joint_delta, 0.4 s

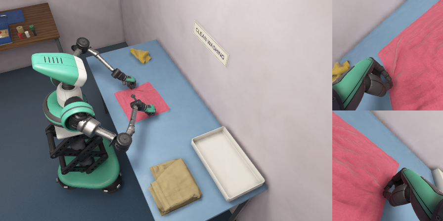R joints 74 49 -79 111 37 -69 64, 543 -126 813, 2 0 -100, 100 7 2, 0, tips 16 43 122, 16 55 124, 7 45 62, -10 43 56, -22 42 51. L joints 111 57 -123 119 42 -57 86, 515 191 814, 1 -1 -100, -100 -7 -1, 0, tips 15 -39 123, 17 -53 124, 6 -45 63, -10 -43 56, -22 -42 51. Torso joints 205. Base. Camera 124 -1248 2320, 28 57 -77, 91 -42 2

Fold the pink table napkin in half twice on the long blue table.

R506502505505511491495500t504528486i506472485m500500500r500500500l500500500 L510506505507515491489501t504470485i505528484m500500501r500500500l500500500 B500500500
